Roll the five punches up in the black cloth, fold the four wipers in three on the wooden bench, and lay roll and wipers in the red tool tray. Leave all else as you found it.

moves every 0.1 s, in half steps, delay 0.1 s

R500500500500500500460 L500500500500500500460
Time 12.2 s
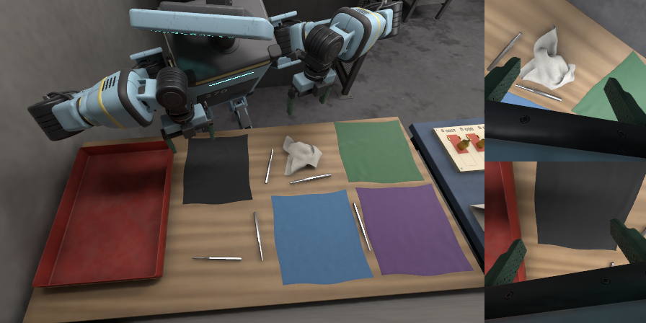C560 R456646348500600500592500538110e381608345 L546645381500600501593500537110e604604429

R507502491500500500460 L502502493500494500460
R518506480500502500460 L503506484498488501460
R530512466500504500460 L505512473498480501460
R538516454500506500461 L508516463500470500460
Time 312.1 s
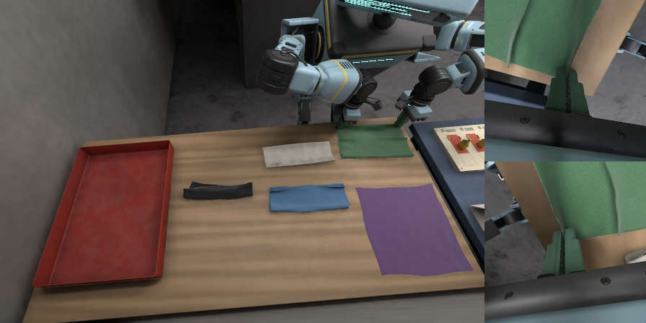C560 R589687392500600500494500400003e518607379 L648688393500600500487500599003e721609399

R498470484522496501500 L498468482522508502500
R499474479524496502500 L501472478523508504500
R501478474524498502500 L501478474523506504500
R500482472524498502500e502510495 L500482472524506502500
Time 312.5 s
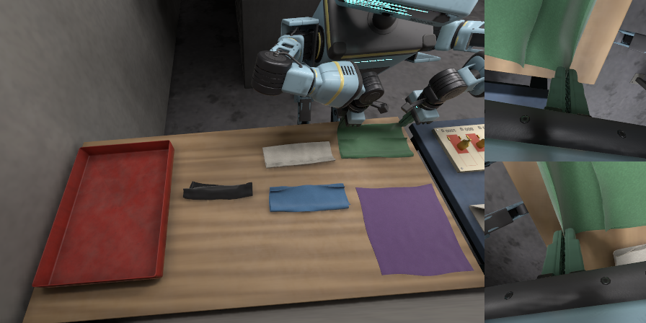C560 R589680389499599516497516401003e515609379 L647681390498599516493484598003e721609399

R500486470522498502500 L500486470524506502500
R499492468522498501500 L501492468522506502500
R501498468522496501500 L501498468520506503500
R501502468522496501500 L501502468521506505500
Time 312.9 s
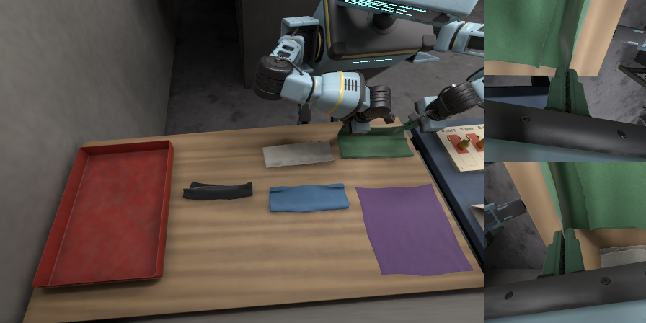C560 R589677383498594533498533406003e516612378 L648678383497594534498466594003e718612396

R501506468522498501500 L501506468521506505500
R502508470520498501500 L501508468520506503500
R500512470520498501500 L501512468518506504500
R498516471519498499500 L500516470518504504500
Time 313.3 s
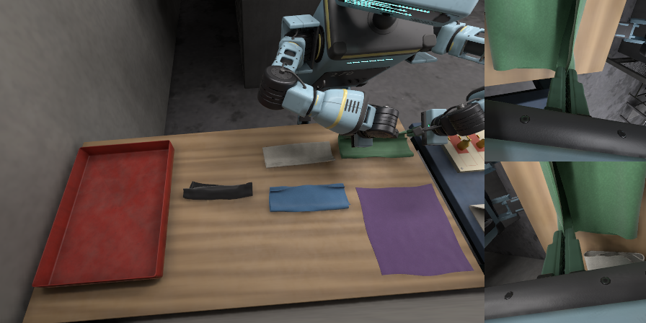C560 R589678375497587548500549413003e520618374 L648679376496587549503451587003e713618391

R499516475515498501500 L499518475516504503500
R501516480511498500500 L501518478511504502500
R501514485508498499500 L501514485508504504500
R498510490506498500500 L500510489505504502500
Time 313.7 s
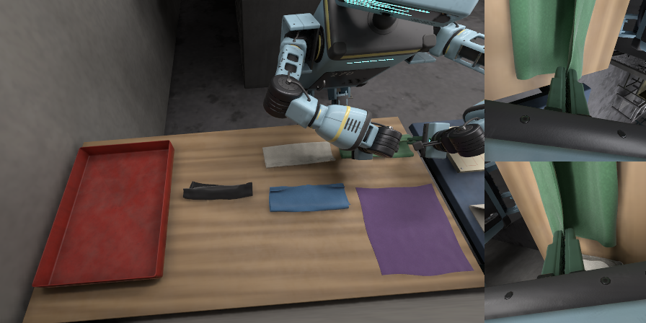C560 R589681370496581559502559419003e524624372 L648682370496581559508441581003e708624387

L500504494503502501500
R499502498
hold
R500500500
R500500500500500500531 L500502500500500500531
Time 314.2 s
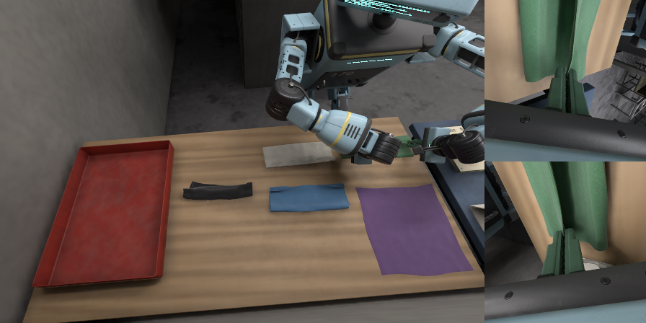C560 R589683368496579561502561421003e525626371 L648683369495579561510439579003e706626386

R499498498 L500500500497500499500e500492500
R501498497496500501500 L501498497495498498500e501486504
R500496496492502501500e499486503 L500496496491498499500
R500496496489502500500 L500496494489498500500
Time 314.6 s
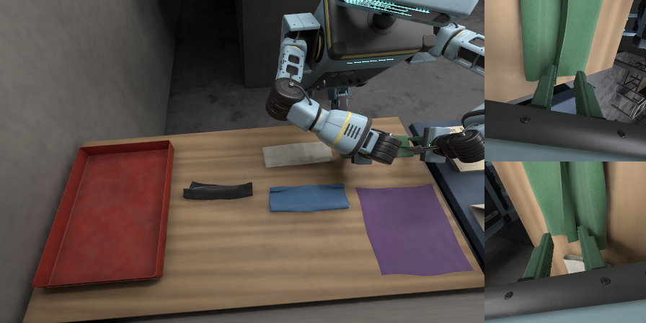C560 R589682368495580560502560420034e526625371 L648683368496580560509441580032e706624386

R500496496491502499500 L499496496491500499500
R499500498494500500500 L499498498495500498500
hold
R499500498
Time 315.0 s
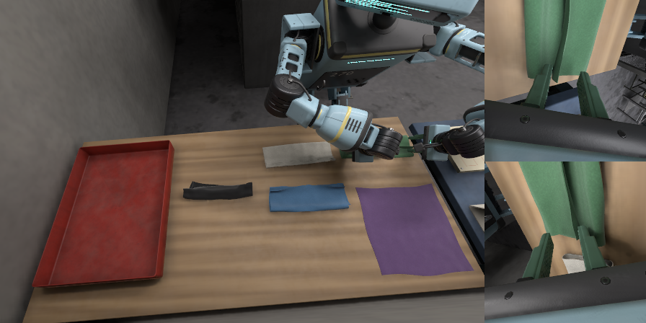C560 R589682367496584555501555416034e524623372 L648683367496584555508446584034e707622387

hold
hold
R500500500494502500500 L499502498494500500500
R501500497485502499500 L499502496485498499500
R500502496478500499500 L500502496478498498500
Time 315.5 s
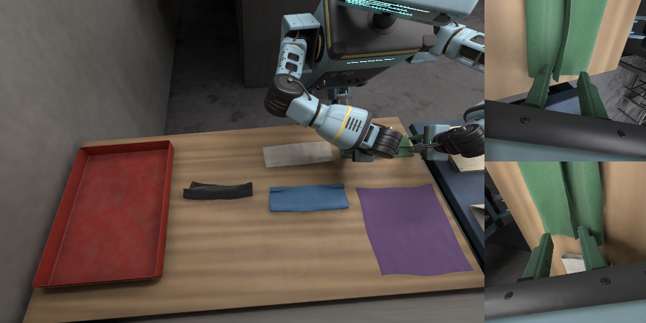C560 R589682367496585553501553415034e524622372 L648683367496585553508447585034e708622387

R500504496474500499500 L500502496473498497500
R500502494471502498500 L500504494473496497500
R500502494471502498500 L500504494473496497500
R500504494471500498500e487476511 L502504493471498498500
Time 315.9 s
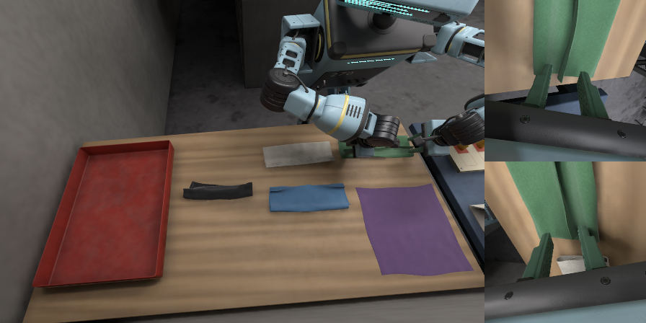C560 R589682366497593536501536407034e521618374 L648684366497593536505464593034e711618390

R499504492471500498500 L501504491471500498500
R501504491471500498500 L500504489471500498500
R500506489473500497500 L498506490471500498500
R500506487478500498500 L500506487478500498500e503482508
